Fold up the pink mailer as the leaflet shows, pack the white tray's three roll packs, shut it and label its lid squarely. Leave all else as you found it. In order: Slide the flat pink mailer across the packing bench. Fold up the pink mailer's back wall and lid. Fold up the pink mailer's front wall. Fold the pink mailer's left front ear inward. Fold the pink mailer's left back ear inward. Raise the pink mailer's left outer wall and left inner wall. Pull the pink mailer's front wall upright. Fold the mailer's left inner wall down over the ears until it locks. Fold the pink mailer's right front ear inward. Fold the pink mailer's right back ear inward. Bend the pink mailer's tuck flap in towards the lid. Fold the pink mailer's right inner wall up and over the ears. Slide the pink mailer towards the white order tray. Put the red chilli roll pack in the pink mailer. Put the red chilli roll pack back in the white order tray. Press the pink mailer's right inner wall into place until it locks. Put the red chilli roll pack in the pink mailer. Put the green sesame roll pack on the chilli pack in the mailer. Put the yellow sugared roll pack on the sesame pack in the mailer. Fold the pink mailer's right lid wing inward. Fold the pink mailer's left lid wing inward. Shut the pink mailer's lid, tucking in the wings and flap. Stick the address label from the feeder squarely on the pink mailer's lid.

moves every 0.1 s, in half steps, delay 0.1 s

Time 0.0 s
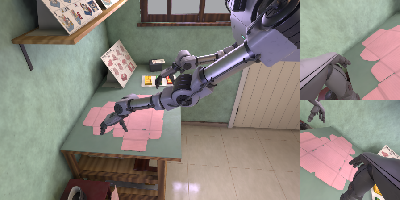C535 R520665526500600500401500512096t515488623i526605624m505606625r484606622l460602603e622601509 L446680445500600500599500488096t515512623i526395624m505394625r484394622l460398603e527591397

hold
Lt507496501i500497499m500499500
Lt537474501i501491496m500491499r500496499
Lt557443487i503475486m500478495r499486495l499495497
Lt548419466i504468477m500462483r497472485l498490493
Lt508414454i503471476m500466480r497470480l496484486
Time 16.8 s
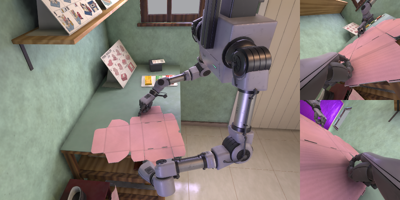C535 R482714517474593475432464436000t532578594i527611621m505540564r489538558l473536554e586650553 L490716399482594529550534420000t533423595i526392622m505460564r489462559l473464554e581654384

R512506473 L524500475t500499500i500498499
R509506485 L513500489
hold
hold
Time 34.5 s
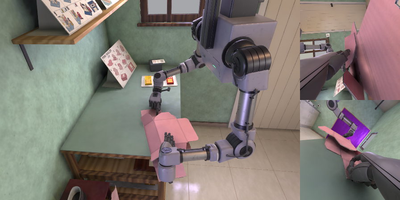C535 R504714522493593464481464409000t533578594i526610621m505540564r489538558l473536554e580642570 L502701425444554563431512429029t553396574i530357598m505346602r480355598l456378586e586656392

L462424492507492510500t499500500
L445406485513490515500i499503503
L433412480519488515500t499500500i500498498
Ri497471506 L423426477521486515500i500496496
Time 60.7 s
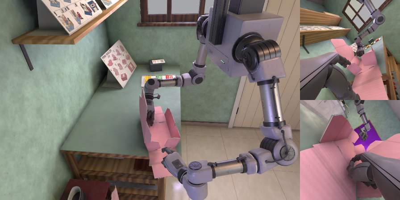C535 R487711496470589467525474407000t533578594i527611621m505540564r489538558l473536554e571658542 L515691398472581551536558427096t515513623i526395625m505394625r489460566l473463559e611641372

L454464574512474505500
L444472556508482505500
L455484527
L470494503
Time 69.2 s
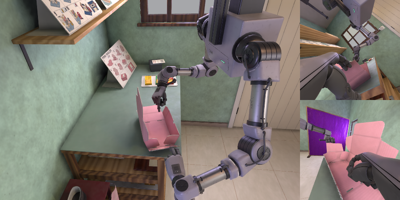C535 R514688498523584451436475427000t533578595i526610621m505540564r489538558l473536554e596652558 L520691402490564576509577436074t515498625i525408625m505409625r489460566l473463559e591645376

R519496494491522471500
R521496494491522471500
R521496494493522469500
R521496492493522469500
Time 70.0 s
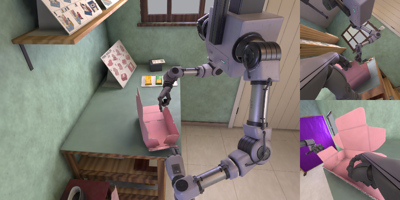C535 R523685495537564432411503454000t533578595i526610621m505540564r489538558l473536554e606649556 L520691402490564576509577436074t515498625i525408625m505409625r489460566l473463559e591645376

R521498494493522471500
R513498495494514481500
hold
hold
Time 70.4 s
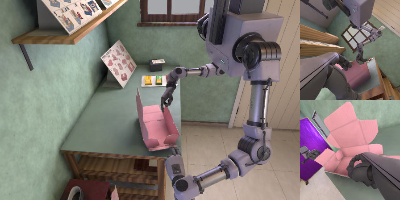C535 R527684493538553424408518466000t533578595i526610621m505540564r489538558l473536554e611648554 L521691402490564576509577436074t515498625i525408625m505409625r489460566l473463559e591645376

hold
hold
hold
Rt500498502m500500501
Rt499484516i500499501m500499513r500498505l500499501
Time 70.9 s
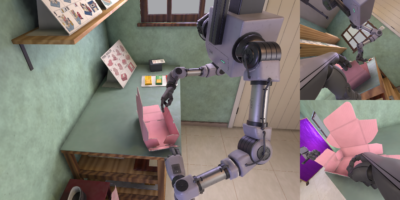C535 R527684493538552424408519466000t533578595i526610621m505540564r489538558l473536554e611648554 L520691402489564576509577436074t515498625i525408625m505409625r489460566l473463559e591645376

Rt494458529i500498502m500510541r501498526l501496515
Rt489433527i500496503m500541556r499521555l499507541
Rt486434513m500564543r496556556l492541551
Rt488452500m500553518r495568532l488562533
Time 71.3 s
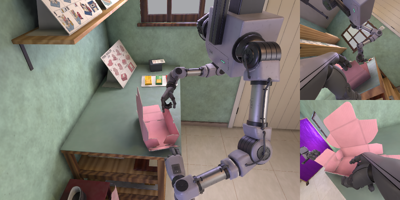C535 R527684493538552424408518466046t525525627i526608624m505564617r489545604l474536587e611648554 L520691402490564576509577436074t515498625i525408625m505409625r489460566l473463559e591645376

Rt493475496l489554506
Rt497488497m500510499r498521498l493532492
Rm500504500r499509498l497516492
Rr500505499l497512493
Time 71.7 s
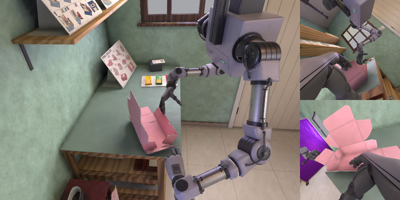C535 R527684493538553424408518466096t516489623i526606624m505605625r484607621l462596606e611648554 L520691402489564576509577436074t515498625i525408625m505409625r489460566l473463559e591645376

Rl498511494
Rr500499500l498508495
Rr500497501
Rr501494502l499505497
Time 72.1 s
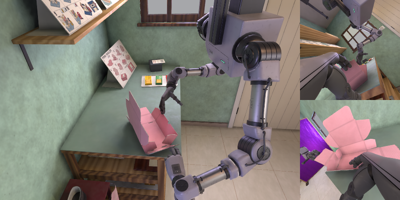C535 R527684493538553424408518467096t516487623i526606624m505606625r483613619l460605601e611648554 L520691402489564576509577436074t515498625i525408625m505409625r489460566l473463559e591645376

Rr501493503
Rr501491503l499503498
Rr501490503l500502499
Rr501490503l500501499
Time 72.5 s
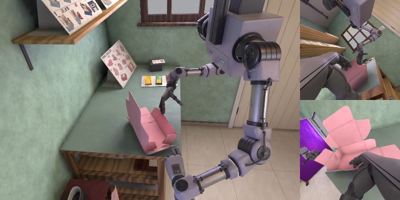C535 R527684493538552424408518467096t516487623i526606624m505606625r483612620l460605601e611648554 L520691402489564576509577436074t515498625i525408625m505409625r489460566l473463559e591645376

Rr501489503 Lm500499500
Rr501489503l499503498
Rr501489503l499505497
Rr501489503
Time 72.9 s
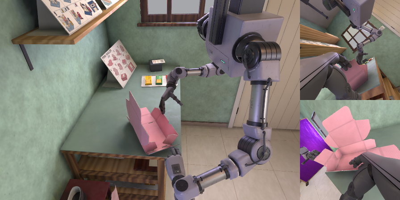C535 R527684493538552424407518467096t516487623i526606624m505606625r484609621l460604602e611648554 L520691402489564576509577436075t515498625i525408625m505408625r489460566l473463559e591645376

Rr501489503l499503498
Rt499504501l500500499
R492504501502494500500t499508501i500496501m500496500r501492501l501497502
R478512502502490500500t500511501i499493501m500493500r501491500l501495503
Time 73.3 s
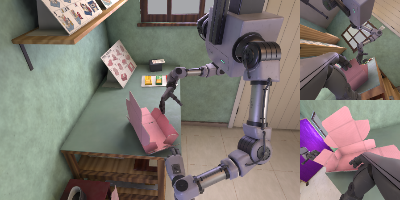C535 R527684493538552424408519467096t515490624i526605624m505606625r484607622l460601603e611648554 L520691402489564576509577436075t515498625i525408625m505408625r489460566l473463559e591645376

R464520502500486500500t500511501i499491501m500490500l501494503
R460522502500484500500t500511500i499491500m500490500r500501501l501494503
R462522502500484500500t500511500i499490500m500490500l501494502
R464522502500484500500t500511500i499490500m500490500l502493502 Lm500501500
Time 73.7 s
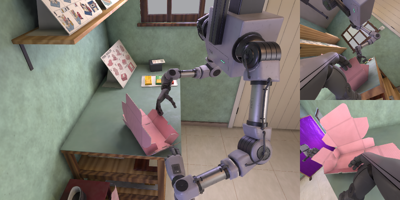C535 R521687494544553427411519459078t515502625i525595626m505595625r484602622l462594607e601651555 L520691402489564576509577436075t515498625i525408625m505408625r489460566l473463559e591645376

R464522502500484500500t500511500i499490500m500489500r500501500l502492501
R462522502500484500500t500511500i499490500m500489500l502492501
R472516501502490500500t500510500i499490500m500489500l502491500
Rt500507500i499489500m500489500l502491500
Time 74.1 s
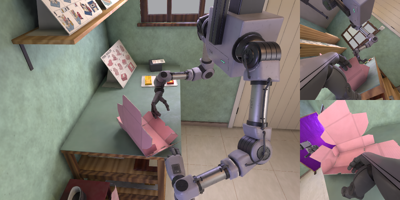C535 R513692494553552433416518448047t515518625i523580626m505580625r484605622l465581610e589654554 L520691402489564576509577436074t515498625i525408625m505409625r489460566l473463559e591645376

Rt500501500i500495500m500495500l502491500
Rt500502500i500495500m500495500l501496500
Rt500502500i499494500m500495500l501496500
Rt500503500i499494500m500495500l501495500
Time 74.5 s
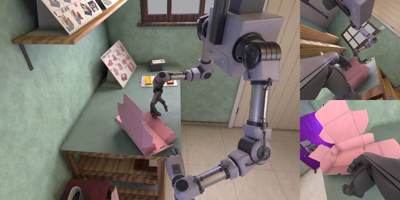C535 R512693494553553434416518448034t515522625i523571626m505571625r484606622l467572610e587655553 L520691402489564576509577436074t515498625i525408625m505409625r489460566l473463559e591645376

Rt500503500m500496500 Lm500499500
Rt500504500
Rt500502499i500498499
Rt500507498i499493498m500497499l501497500
R498504498t501514496i499490497m500495498r500499500l501496500
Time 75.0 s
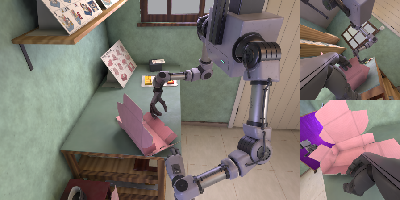C535 R512693494553553434416518448025t515526625i522566626m505566625r484606622l468567610e587655553 L520691402489564576509577436074t515498625i525408625m505409625r489460566l473463559e591645376

R495512493t502522493i499487497m500493498r500497501
R493516489t502520493i499489497m500494498r500497501
R493518487t501513495m500495499r500497500
R495518487t501505499i500496499r500499500
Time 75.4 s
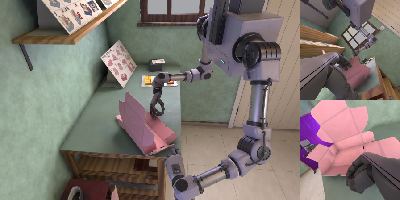C535 R511694494553553434416518448000t516544619i521554623m505560623r484603623l469563610e586656551 L520691402489564576509577436075t515498625i525408625m505408625r489460566l473463559e591645376

R493516487t500497502i500498500m500500501r500501499l500498500
R489508487t500490504i500501501m500503502l502493500
R485498490t499490503i500501501m500502502l502493500
R479492492t500498501i500498500m500500501r500499500l501495500
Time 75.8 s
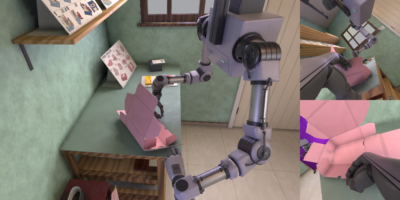C535 R510697491553553434416519448000t516543621i521555624m505557623r484601622l469561610e584657547 L521691402490564576509577436075t515498625i525408625m505408625r489460566l473463559e591645376

R473492491t501512495i499492497m500496498r500498500
R473492489t503522491i499488495m500493497r500496501
R475494489t502518492l500499500
R485498494t501507498i500495498m500499500r500499500
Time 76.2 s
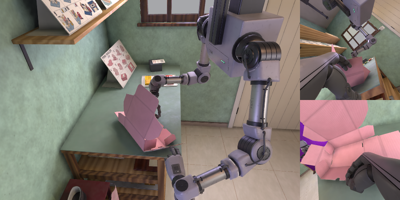C535 R505696489553553434416519448000t515544620i521552623m505555623r484600622l470554609e580657545 L520691402489564576509577436075t515498625i525408625m505408625r489460566l473463559e591645376

R492500497t501497501i500499500m500502502r500501499
Rt500490503i500502501m500503502r500502499
R500500500t500492502r500501500l500500501
Rt501500500i500498500m500499500r500499500l500500501
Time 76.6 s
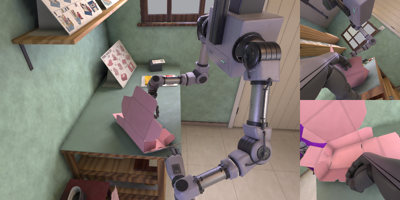C535 R502695488553553434416519448000t515543621i521553624m505555624r485599622l471552609e577658543 L520691402489564576509577436075t515498625i525408625m505408625r489460566l473463559e591645376

Rt502514495i499492497m500496498r500498500l500500499
Rt503522490i499488495m500494497r500497500l500500499
Rt502518492r500496500
Rt501507497i500494498m500499500r500498500
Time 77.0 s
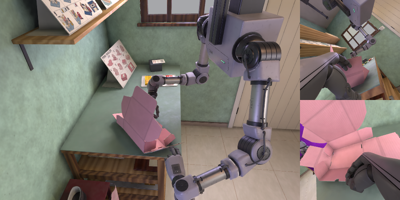C535 R503695488553553434416519448000t515544621i521552624m505552623r485598622l471551609e578658543 L520691402490564576509577436075t515498625i525408625m505408625r489460566l473463559e591645376

Rt501498501i500498500m500502502r500499500
Rt500491503i500502501m500504502
Ri500501500m500503501
Rt500496501m500501500
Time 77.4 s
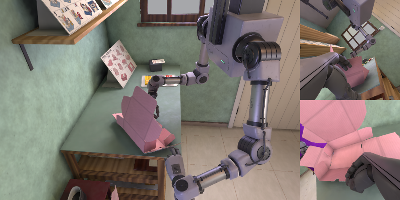C535 R503695488553553434416519448000t515539622i521553625m505555625r485596622l471551609e578658543 L520691402490564576509577436075t515498625i525408625m505408625r489460566l473463559e591645376

R498500500t501510497i500494498m500497499r500498500
Rt503521492i499489496m500494498r500497500
Rt503521490i499488495m500494497r500496500
Rt502513494i499491496m500497499
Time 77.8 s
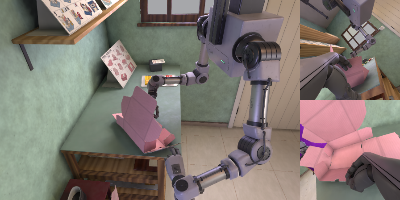C535 R502695488553553434416519448000t515544621i521552624m505552624r485593622l471551609e577658543 L520691402489564576509577436075t515498625i525408625m505408625r489460566l473463559e591645376

Rt501504498i500495498m500500501r500498500
Rt500495501i500499500m500502501
R500496500t500492502i500502501m500503501 L501500494
R500478500t500489502i501507501m500507501r500495500l499507501 L503500476
R498458500498498500500t500484502i501515501m500513501r501487500l498511501 L507500456
